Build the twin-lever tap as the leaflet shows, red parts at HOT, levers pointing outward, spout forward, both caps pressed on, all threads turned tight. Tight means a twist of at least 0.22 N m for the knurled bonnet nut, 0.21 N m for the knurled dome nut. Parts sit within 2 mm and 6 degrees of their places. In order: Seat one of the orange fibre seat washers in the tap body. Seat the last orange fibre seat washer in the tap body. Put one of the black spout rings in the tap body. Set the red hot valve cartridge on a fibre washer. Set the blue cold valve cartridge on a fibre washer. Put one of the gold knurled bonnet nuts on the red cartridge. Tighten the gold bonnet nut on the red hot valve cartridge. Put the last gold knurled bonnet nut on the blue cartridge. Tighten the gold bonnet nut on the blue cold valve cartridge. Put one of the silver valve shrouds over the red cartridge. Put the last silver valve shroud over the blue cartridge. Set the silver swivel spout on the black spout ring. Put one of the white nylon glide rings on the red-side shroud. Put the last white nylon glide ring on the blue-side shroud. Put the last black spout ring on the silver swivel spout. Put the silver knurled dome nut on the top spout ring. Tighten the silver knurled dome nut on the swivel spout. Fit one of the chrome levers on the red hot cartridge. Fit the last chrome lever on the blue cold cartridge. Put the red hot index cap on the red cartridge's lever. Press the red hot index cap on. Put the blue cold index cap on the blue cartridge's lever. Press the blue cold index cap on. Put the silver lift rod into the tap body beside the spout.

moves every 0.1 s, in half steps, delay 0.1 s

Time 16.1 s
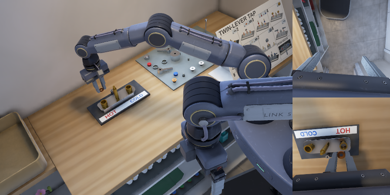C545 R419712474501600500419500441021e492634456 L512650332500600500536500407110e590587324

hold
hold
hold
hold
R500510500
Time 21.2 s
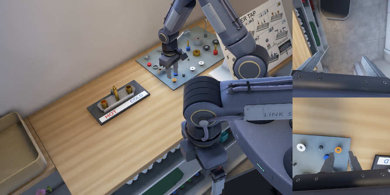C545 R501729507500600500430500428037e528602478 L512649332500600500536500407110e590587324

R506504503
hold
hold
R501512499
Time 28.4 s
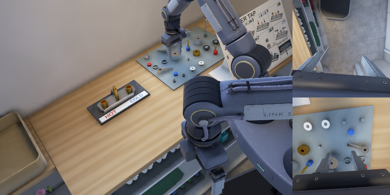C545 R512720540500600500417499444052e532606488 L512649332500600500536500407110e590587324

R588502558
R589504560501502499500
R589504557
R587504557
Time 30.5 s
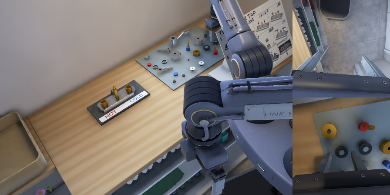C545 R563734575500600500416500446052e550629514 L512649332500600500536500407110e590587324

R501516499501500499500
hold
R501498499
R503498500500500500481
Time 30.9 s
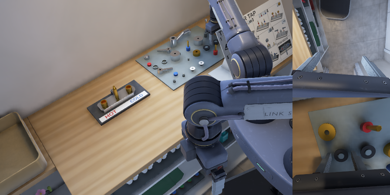C545 R563737575500600500416500446052e549630515 L512649332500600500536500407110e590587324

hold
hold
hold
hold
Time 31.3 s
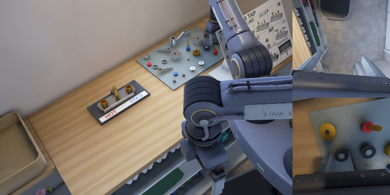C545 R563737575500600500416500446038e549630515 L512649332500600500536500407110e590587324

hold
hold
R501498499500500500494
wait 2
R500480500
R497462497
R480452484
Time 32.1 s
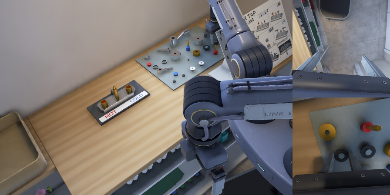C545 R562734575500600500416500446037e549628514 L512649332500600500536500407110e590587324

R457452467
R435458452
R422464443
R415470436499498501500
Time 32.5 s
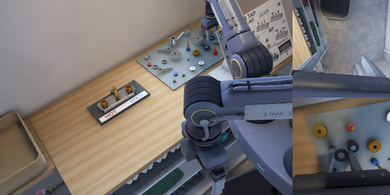C545 R552726568500600500416501446037e543617505 L512649332500600500536500407110e590587324

R412474436
R412478436500498500500
R415480439
R413480437
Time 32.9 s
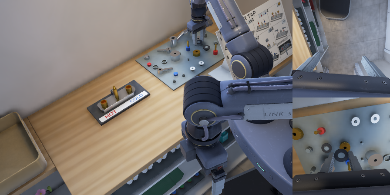C545 R530720553500600501417501445037e537609495 L512649332500600500536500407110e590587324

R412482436499498501500
R412482436
R415484439
R413484437
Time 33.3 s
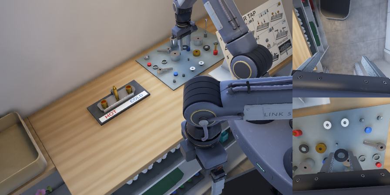C545 R513717541500600500417500444037e533604486 L512650332500600500536500407110e590587324

R412484436500498500500
R413486435
R413486437500498500500
R413486437
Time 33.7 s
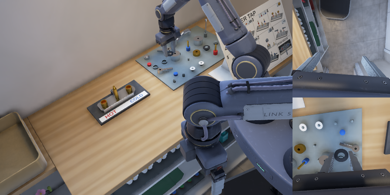C545 R494714527500600500417500444037e528603480 L512650332500600500536500407110e590587324

R413488437
R413488437499498501500
R410490435
R412490436
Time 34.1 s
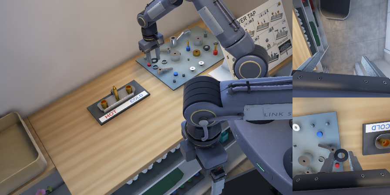C545 R475712514500600500418500443037e521605474 L512650332500600500536500407110e590587324

R412492436500498500500
R415492436
R412494436
R412496436
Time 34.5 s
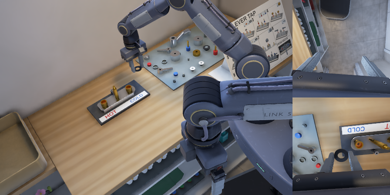C545 R452710499501600500419501442037e511611468 L512649332500600500536500407110e590587324

R416500437500498503500
R422504443
R436508454
R455514466
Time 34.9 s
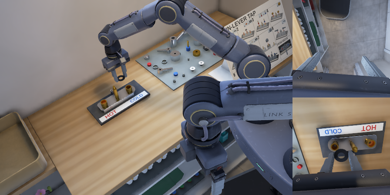C545 R435712487500600500419500441037e502619462 L512650332500600500536500407110e590587324

R474518478
R490510490
R497502497
hold
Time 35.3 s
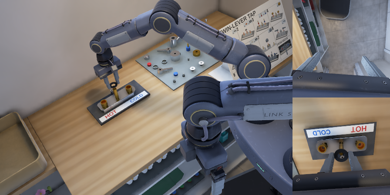C545 R431714484500600500419500441037e499623461 L512649332500600500536500407110e590587324

hold
R503506500
R503514500
R504520498
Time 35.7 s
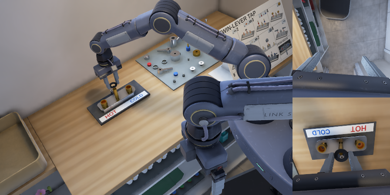C545 R431716484500600500419500441037e499624461 L512649332500600500536500407110e590587324

R504520498
R503516500
R503514500
hold
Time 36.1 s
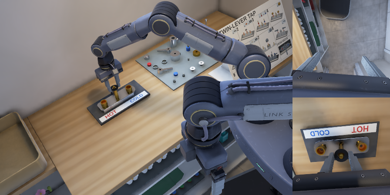C545 R432720484500600500419500441037e498625461 L512650332500600500536500407110e590587324

hold
R501498499
hold
R501500499
R503508500
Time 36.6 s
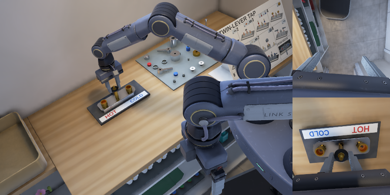C545 R432721484500600500419500441037e498626461 L512650332500600500536500407110e590587324

R503520500
R503530500
R501534499
R501534499
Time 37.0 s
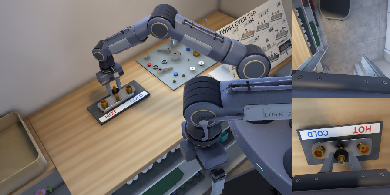C545 R432726484500600500419500441037e496629462 L512650332500600500536500407110e590587324

R503532500
R503526500
R503520500
hold
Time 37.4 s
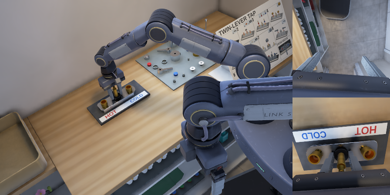C545 R432733484500600500419500441037e494632462 L512649332500600500536500407110e590587324

hold
hold
R503500500500500500510
R504500498500500500509
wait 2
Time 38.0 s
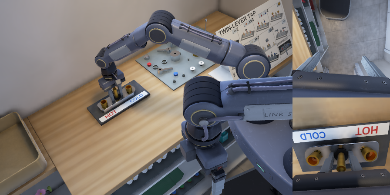C545 R432733484500600500419500441038e494632462 L512650332500600500536500407110e590587324

R503500500
hold
R503498500
R503482500
R503462500
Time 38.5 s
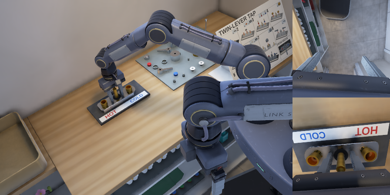C545 R432733484500600500419500441046e495632462 L512650332500600500536500407110e590587324

R503438500500500500500
R504420501500500500482
R516414507500504500500
R536418517500510500500
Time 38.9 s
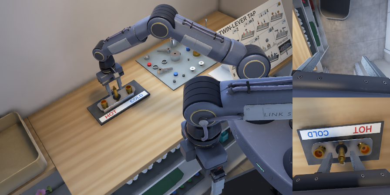C545 R433717485500600500419500442046e499623462 L512650332500600500536500407110e590587324

R565442531500516500500
R588466544500522500500
R596484549500522500500
R595490551500522500500
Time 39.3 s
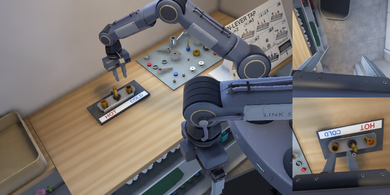C545 R449709494499600500411499454028e511610465 L512649332500600500536500407110e590587324

R598494551500522497500
R599496552500522497500
R599498552500524500500
R596498549500522500500
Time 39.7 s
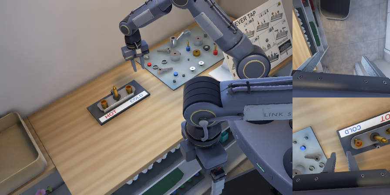C545 R467708504500600500405500468028e521602469 L512650332500600500536500407110e590587324

R596500549500522500500
R599500552500522500500
R598502551500522500500
R601502551501524499500
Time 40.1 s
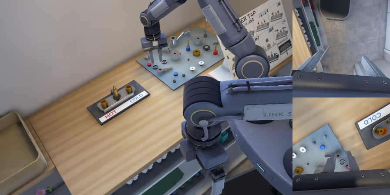C545 R491709516500600500401500486028e531598473 L512649332500600500536500407110e590587324

R596504549501522499500
R596504549500522500500
R598504551500522500500
R598506551500522500500
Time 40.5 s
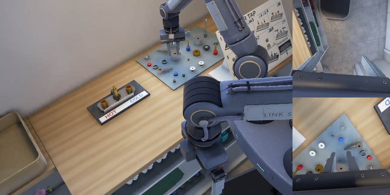C545 R509710526500600500400500501028e536597477 L512649332500600500536500407110e590587324

R598508551500522500500
R596508549500522500500
R598510551501522499500
R598512551501522499500
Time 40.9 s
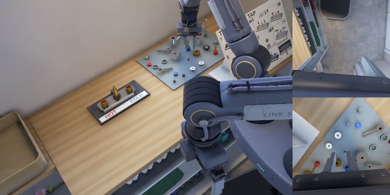C545 R532712538500600500402500520028e538599482 L512650332500600500536500407110e590587324

R596514549500522500500
R595516548500522500500
R585520544500520500500
R572524537500518500500
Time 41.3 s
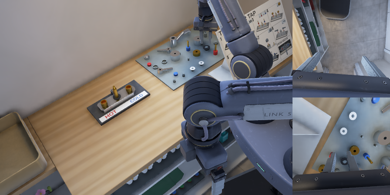C545 R549716548500600500406500534028e539606492 L512649332500600500536500407110e590587324

R549526524500512500500
R529524513503508500500
R513512504503504500500
R506502500500502500500
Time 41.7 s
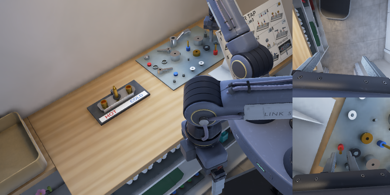C545 R558721553500600500409500541028e540610497 L512649332500600500536500407110e590587324

hold
hold
R501514499
R503530500
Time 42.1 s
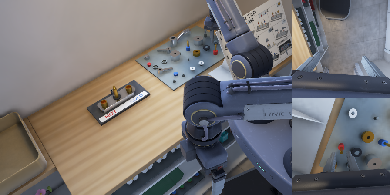C545 R559722553500600500409500542028e540611498 L512649332500600500536500407110e590587324

R503542500
R500546500
R501540499
R501530499
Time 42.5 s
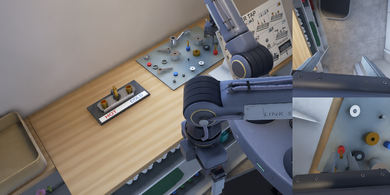C545 R558731553500600500409500542028e539617503 L512649332500600500536500407110e590587324

R501516499
hold
hold
R503498497500500500472
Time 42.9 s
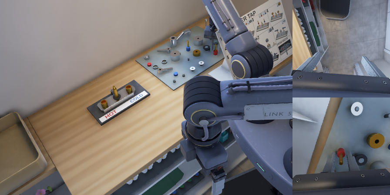C545 R558734553500600500409500542028e538618504 L512649332500600500536500407110e590587324

hold
R503498500
hold
hold
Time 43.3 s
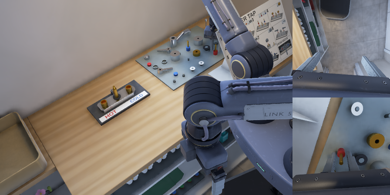C545 R559734553500600500409500542010e538618504 L512649332500600500536500407110e590587324

R501498499
hold
hold
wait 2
R501480499
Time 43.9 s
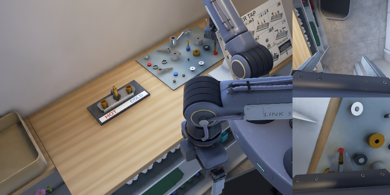C545 R559734553500600500409500542008e538618504 L512649332500600500536500407110e590587324

R497462497
R474454495500494500500
R446458493500488500500
R418464491500484500500
